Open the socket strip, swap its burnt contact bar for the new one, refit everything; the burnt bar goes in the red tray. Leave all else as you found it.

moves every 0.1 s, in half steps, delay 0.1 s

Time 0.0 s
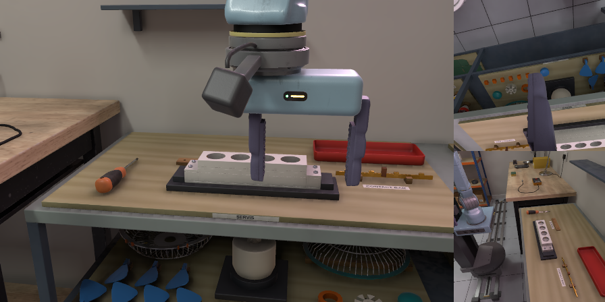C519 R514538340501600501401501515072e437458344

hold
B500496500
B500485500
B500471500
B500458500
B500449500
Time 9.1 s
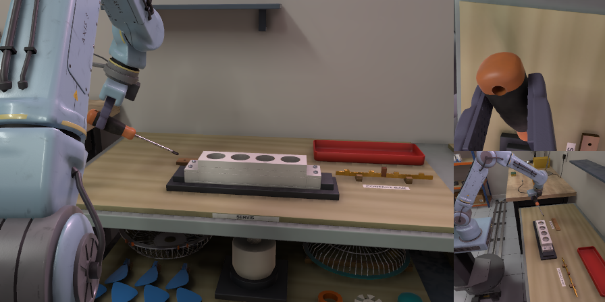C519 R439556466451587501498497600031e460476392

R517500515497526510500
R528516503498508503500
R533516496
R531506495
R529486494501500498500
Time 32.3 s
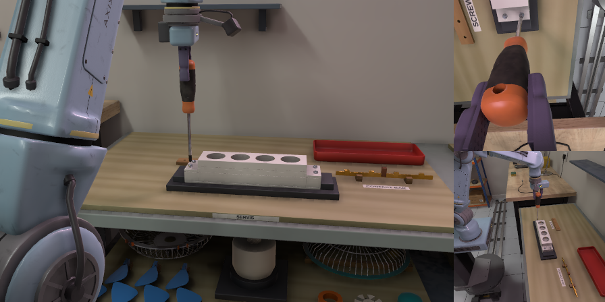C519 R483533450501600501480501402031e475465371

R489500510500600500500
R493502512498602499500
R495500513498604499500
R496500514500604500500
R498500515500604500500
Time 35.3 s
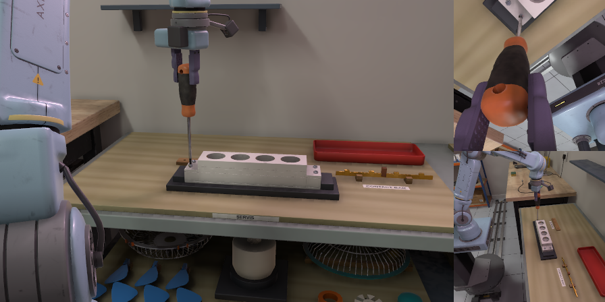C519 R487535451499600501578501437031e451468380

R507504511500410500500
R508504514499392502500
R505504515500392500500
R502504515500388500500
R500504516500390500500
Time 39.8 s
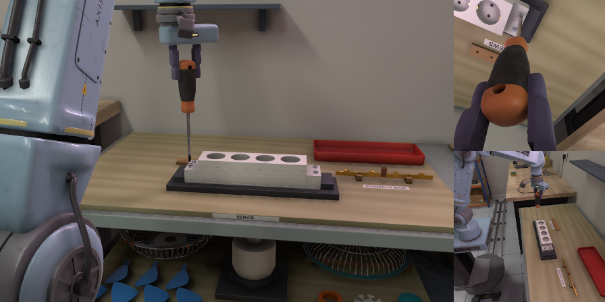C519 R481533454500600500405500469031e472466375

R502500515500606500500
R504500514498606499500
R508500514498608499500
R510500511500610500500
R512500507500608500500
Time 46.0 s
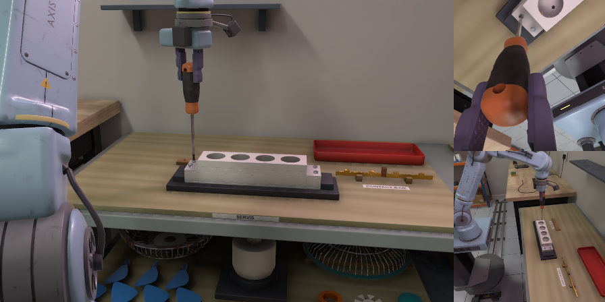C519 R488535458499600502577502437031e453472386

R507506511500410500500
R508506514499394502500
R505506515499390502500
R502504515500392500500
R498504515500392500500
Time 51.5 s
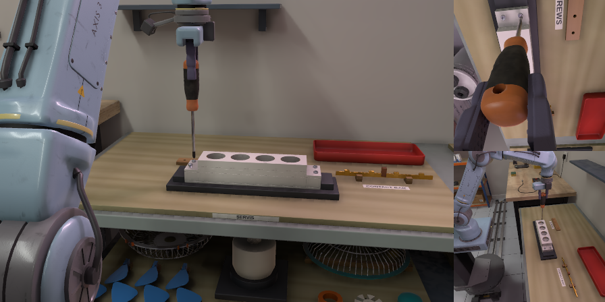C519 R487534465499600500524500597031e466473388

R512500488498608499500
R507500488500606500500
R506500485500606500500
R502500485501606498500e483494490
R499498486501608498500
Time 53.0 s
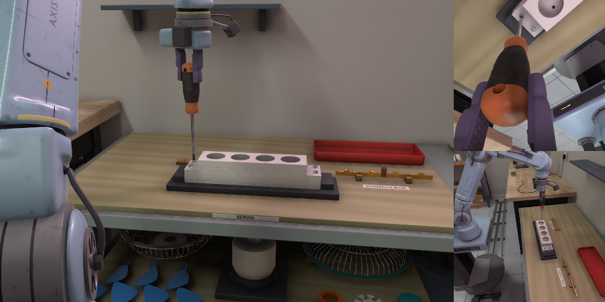C519 R488535458500600501577501436031e454472386

R508504510500408500500
R508504514499392502500
R505504515500392500500
R502504515500392500500
R500504516500392500500
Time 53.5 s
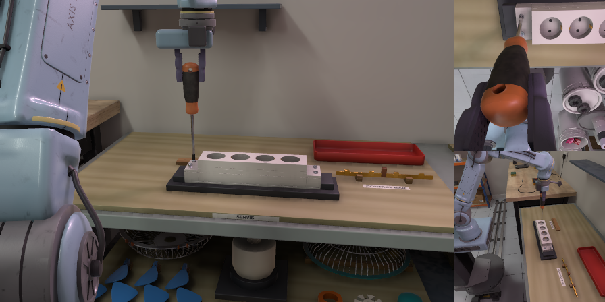C519 R490535462499600501597501524031e461472387

R497504517500390500500
R494504515500392500500
R490504513500390500500
R489504510500388500500
R486504508502386501500
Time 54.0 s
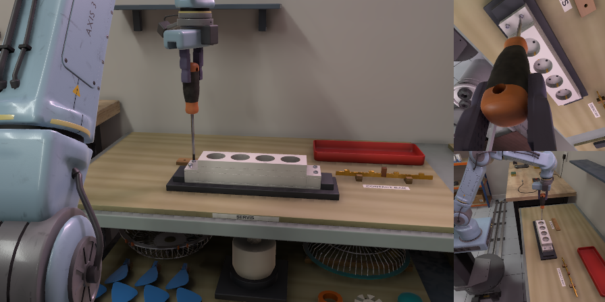C519 R488535465499600499529501596031e467474388

R485504505502384501500
R485504502502384501500
R485504498502384501500
R486504496502386501500
R488504493502388501500
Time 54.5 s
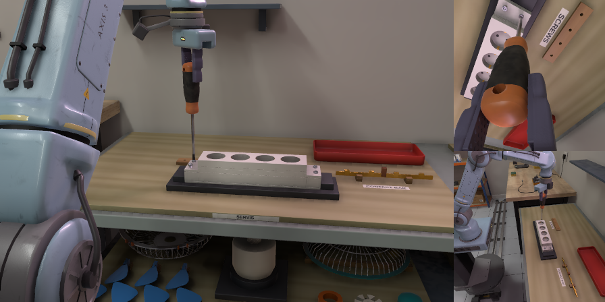C519 R484535465500600499431501572031e470473386

R489504491502388501500
R493504489502390501500
R494504487502390501500
R498504487502392501500
R501504487500388500500
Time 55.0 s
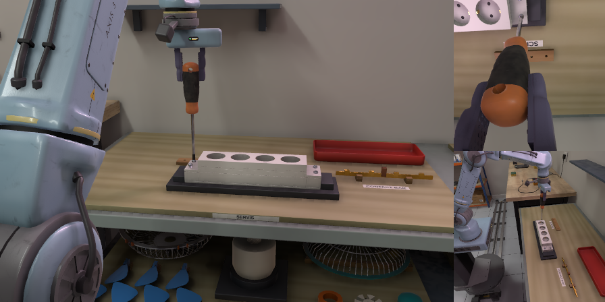C519 R482535461501600500402501478031e474471382

R503504488499390502500
R507504488501394503500e530496485
R509504489501394503500
R511504493501396503500
R511504493500394500500
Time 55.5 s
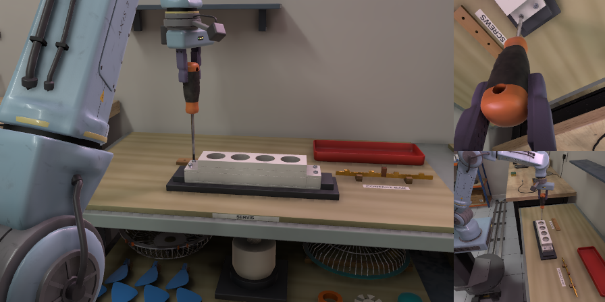C519 R484535458501600501465501406031e481470378

R514504496500394500500
R514504499499396502500
R515502502499396502500
R514504504501396503500
R513502505501406503500
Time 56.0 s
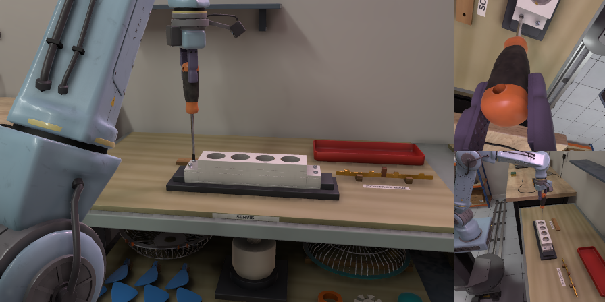C519 R487535458500600501558501419031e487471377

R507496504500442500500
R502488501500484500500
R495488497500536500500
R491494495500578500500
R486498496500594500500
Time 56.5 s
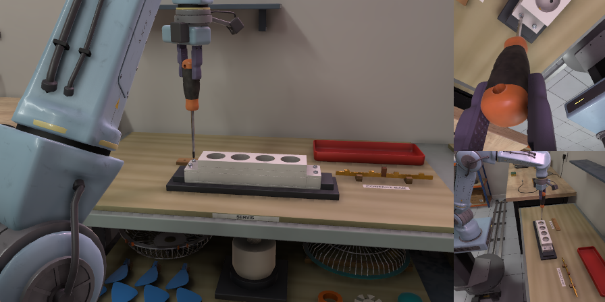C519 R487533458500600501554501416031e487471377

R487500499500598500500
R487500502500598500500
R486500504501600498500
R486500504499600497500
R488500509498604499500e484502511
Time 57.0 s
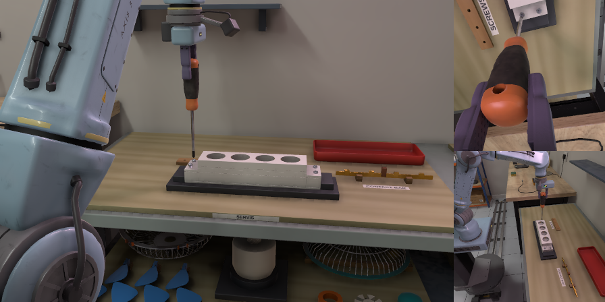C519 R484534458501600501464501407031e480469378

R491498511500604500500e486504512
R493500512500604500500e483506513
R493500512500604500500e482506515
R496502514500604500500
R501500514500604500500
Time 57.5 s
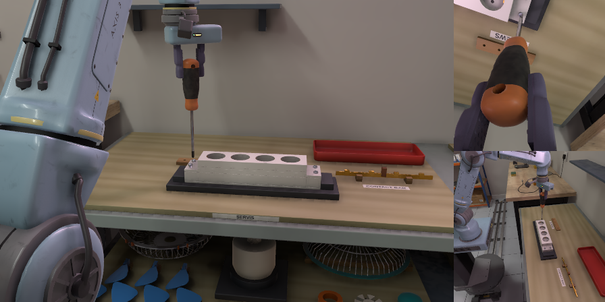C519 R482534462500600500402500478031e475471381

R502498515498606499500
R506500513498606499500
R509502512500606500500
R513500510501610498500
R514500508498610499500
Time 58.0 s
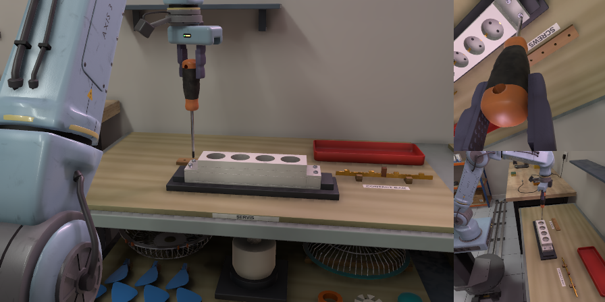C519 R484534465500600500430500572031e471473386

R514500504500614500500
R515500502500612500500
R514498496500610500500
R514500496498608499500
R514500492500608500500
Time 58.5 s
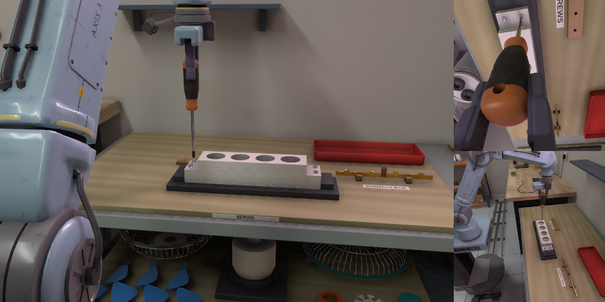C519 R488534465499600499528501596031e467473388

R511500490500608500500
R508498486500606500500e487494495
R505500487500606500500e485494494
R504500486501606498500e481494493
R499500486499606497500
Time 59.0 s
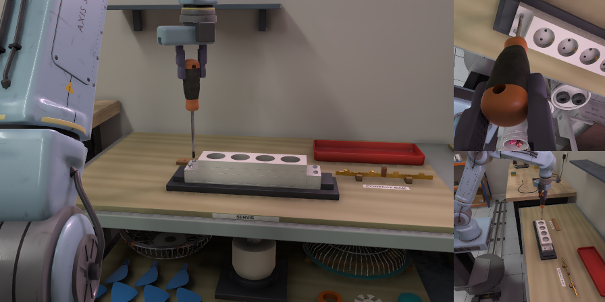C519 R490534462499600501597501526031e462472387

R498498485500606500500
R494498487500606500500
R491500488500606500500
R493506491500576500500
R499512495500534500500
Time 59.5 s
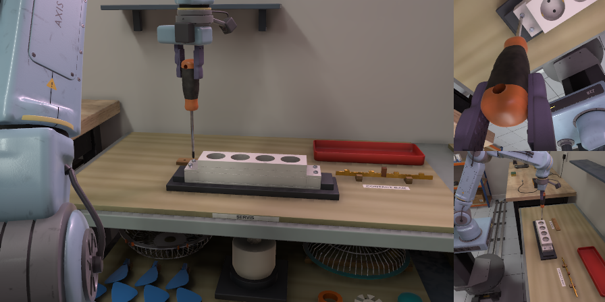C519 R488534459499600501579501439031e455472386

R501510498
hold
hold
R503502507498454499500
R507504511500408500500
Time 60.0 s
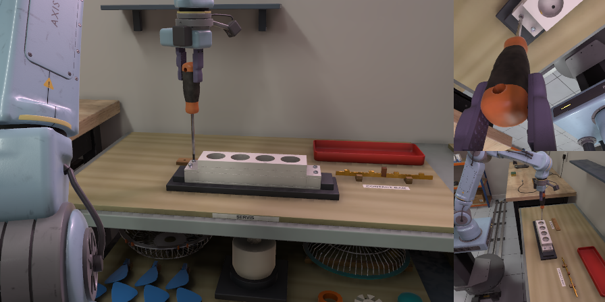C519 R489535459500600501585501447031e455472386

R508504514499394502500
R505504515500392500500
R502504515500392500500
R500504516502390501500
R498504515500390500500
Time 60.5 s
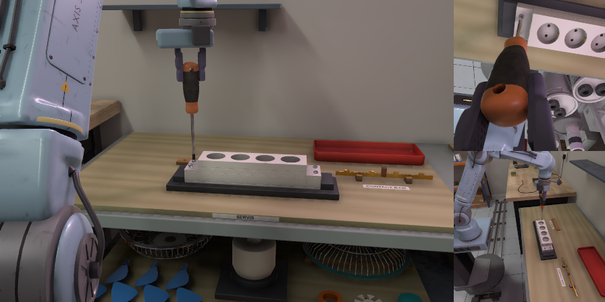C519 R490535462499600500594501534031e461472387

R494504515500390500500
R490504513500392500500
R489504510502388501500
R488504509502388501500
R485504505500388500500
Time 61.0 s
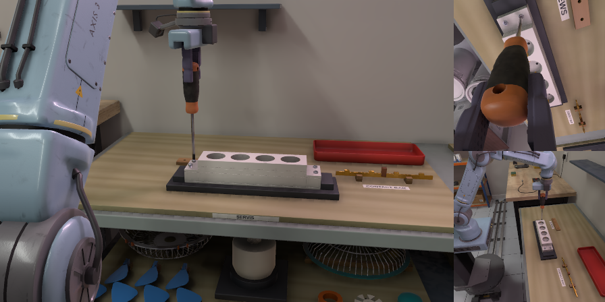C519 R487535465499600499518501598031e467473388

R485504502500386500500
R485504498501386503500
R487504495501386503500
R488504493502388501500
R489504491502388501500
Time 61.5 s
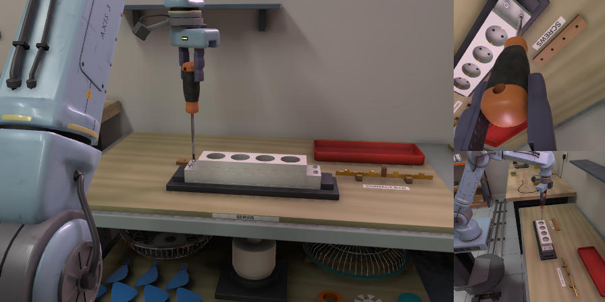C519 R483535465500600499423501564031e471473386

R493504489501392503500
R495504488501392503500
R496504486502390501500
R499504486502388501500e527492481
R504504486501390503500
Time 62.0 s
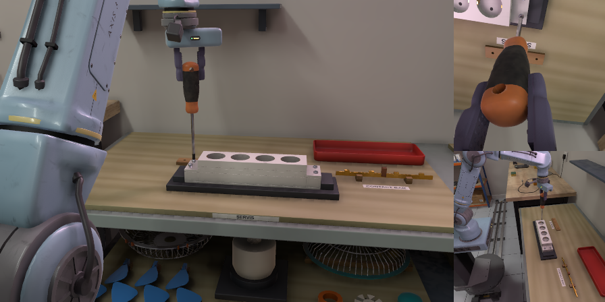C519 R482535461502600500409502458031e476470381

R509502489501394503500
R508502491501396503500
R510504492499396502500
R511504493501396503500
R515504495501396503500
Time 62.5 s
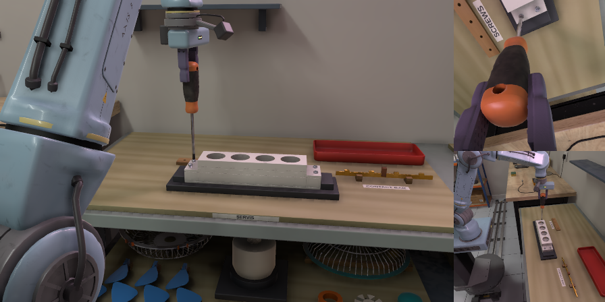C519 R484535458501600501485501401031e482470378

R514504499501396503500
R515502502499396502500
R513502505500398500500
R513502505502406501500
R510496503501442503500
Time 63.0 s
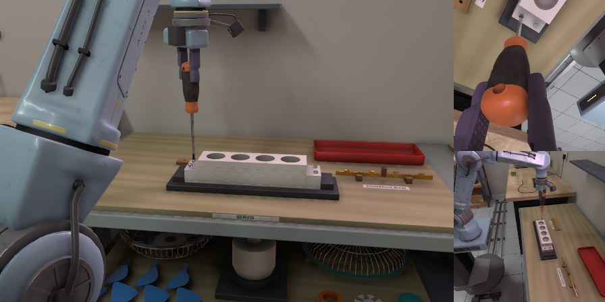C519 R488535458500600501566501425031e488471377

R502488501500488500500
R494488499500540500500
R489494496500582500500
R489498496500598500500
R485500498501600498500
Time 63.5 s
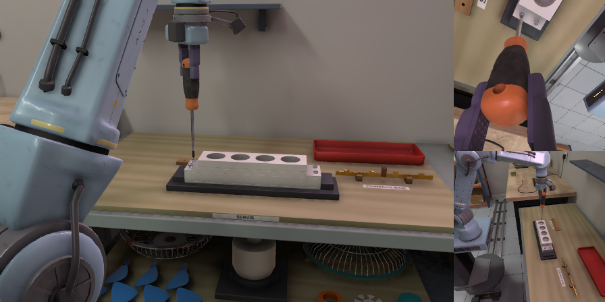C519 R486533458500600501536501407031e485470377

R486500501500600500500
R486500504500600500500
R487500506498600499500
R488500509498602499500e484504511
R491500511500602500500
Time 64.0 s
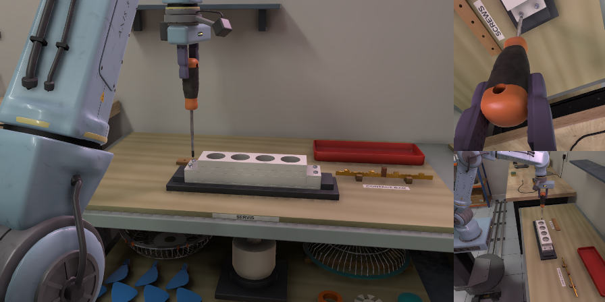C519 R483533459500600501445501417031e479470379

R496500511501604498500
R495500513498602499500
R496500514498604499500
R501500514500604500500
R504500514500606500500
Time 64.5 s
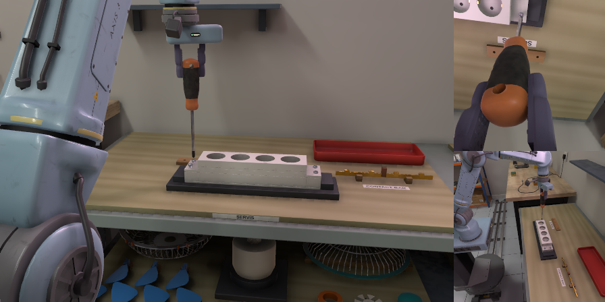C519 R482533463500600500400500500031e474471383

R508500514498606499500
R509500512498608499500
R511500509501610498500
R512500507501612498500
R514500504500610500500
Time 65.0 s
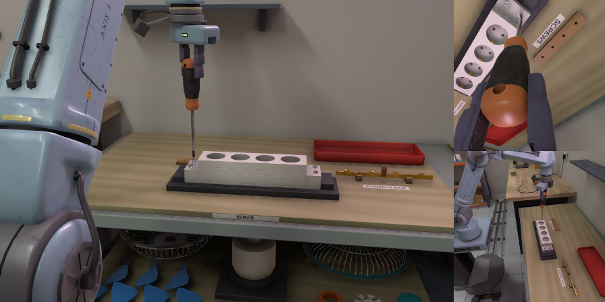C519 R484533465500600500449500586031e470473387

R515500502500614500500
R515498498500612500500
R515500495500610500500e493498500
R514500492500608500500
R511500490500606500500
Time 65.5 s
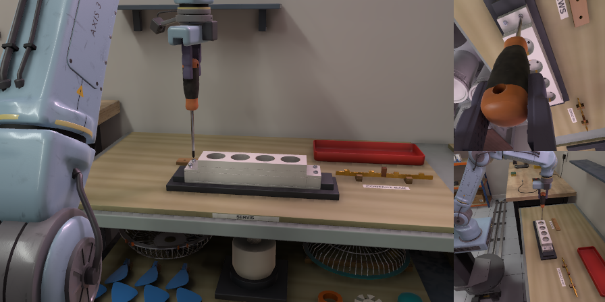C519 R488533465499600500540501592031e467473388

R507500488500608500500
R506500485500608500500
R502498485500608500500
R499498486500606500500
R498500485498608499500
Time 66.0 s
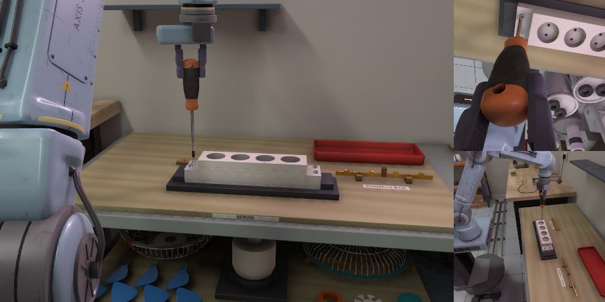C519 R490533461498600501600501504031e461472386

R495500485498608499500
R491500488501604498500
R492504493501570498500
R498512496500528500500
R502512501
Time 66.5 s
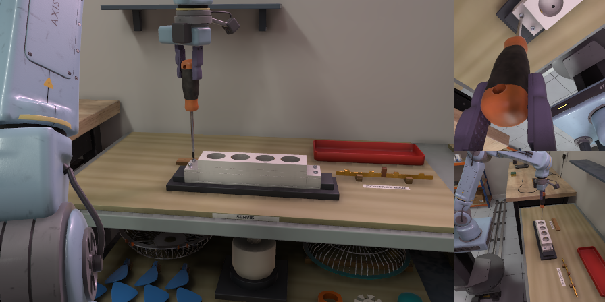C519 R488534459499600501578501437031e454471385

R500504500
hold
hold
R504502505500454500500
R507502511500408500500
